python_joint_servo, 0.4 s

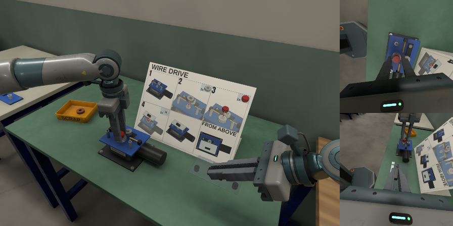R joints -4 70 15 112 -63 75 -55, 482 -393 1027, 25 76 -60, 95 -32 -1, 13. L joints 83 5 -83 78 -98 94 163, 636 -69 954, 0 0 -100, 100 2 0, 35. Torso joints 725. Base. Camera 142 -337 1445, 79 15 -60, 19 -98 2
right.servo_j([-0.078, 1.218, 0.263, 1.947, -1.091, 1.302, -0.957])
right.gripper.move(0.013)
left.servo_j([1.449, 0.088, -1.448, 1.360, -1.717, 1.647, 2.847])
left.gripper.move(0.035)
torso.move(0.725)
base.move(0.000, 0.000, 0.000)

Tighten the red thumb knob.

right.gripper.move(0.000)
left.servo_j([1.448, 0.085, -1.447, 1.356, -1.718, 1.649, 2.888])
left.gripper.move(0.000)
